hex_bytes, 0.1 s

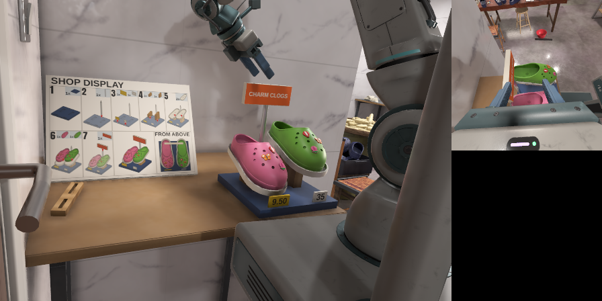R 98 20 880, 67 67 32, 43 0 -90, 65. Camera 1159, 3 27 96, 99 -11 0

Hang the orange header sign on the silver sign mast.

7EE9147BA81C8097FF0AA
